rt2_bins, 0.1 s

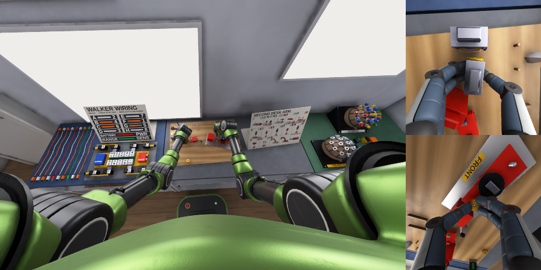R 581 -159 812, 1 0 -100, -89 -46 -1, 7, tips 0 -11 142, 12 13 146, -12 14 146. L 625 137 764, 6 34 -94, 98 -18 0, 13, tips 0 15 145, 12 -15 146, -12 -15 146. Base. Camera 100 -6 1703, 49 -4 -87, -8 -100 0

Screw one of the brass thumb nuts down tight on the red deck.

0 128 127 130 128 128 129 255 128 126 129 128 129 129 128 129 128 128 128 132 128 128 128 254 128 128 128 128 128 128 128 128 128 128 128 128
